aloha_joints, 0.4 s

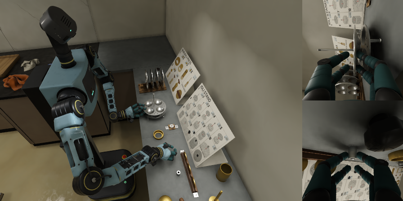R joints 16 60 -51 100 43 -21 -78, 504 -241 35, 62 37 -69, -51 86 0, 17, tips 19 -17 131, 19 16 131, -19 12 131, -19 -12 131. L joints 15 25 -92 90 108 96 -65, 382 105 63, 98 19 0, 0 0 -100, 14, tips 18 15 130, 19 -15 131, -19 -15 131, -19 15 131. Torso joints 830. Base. Camera 349 -734 945, 8 72 -69, 99 -15 -5
[0.257, 0.439, -1.607, 1.569, 1.884, 1.670, -1.136, 0.13, 0.018, 0.015, 0.130, 0.019, -0.015, 0.131, -0.019, -0.015, 0.131, -0.019, 0.015, 0.131, 0.277, 1.046, -0.895, 1.743, 0.756, -0.370, -1.364, 0.15, 0.019, -0.017, 0.131, 0.019, 0.016, 0.131, -0.019, 0.012, 0.131, -0.019, -0.012, 0.131, 0.830, 0.000, 0.000, 0.000]

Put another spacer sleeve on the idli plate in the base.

[0.210, 0.457, -1.642, 1.613, 1.829, 1.715, -1.163, 0.13, 0.018, 0.015, 0.131, 0.019, -0.015, 0.131, -0.019, -0.015, 0.131, -0.019, 0.015, 0.131, 0.298, 1.100, -0.873, 1.851, 0.776, -0.441, -1.336, 0.00, 0.019, -0.004, 0.127, 0.019, -0.002, 0.124, -0.019, -0.002, 0.124, -0.019, 0.002, 0.124, 0.830, 0.000, 0.000, 0.000]
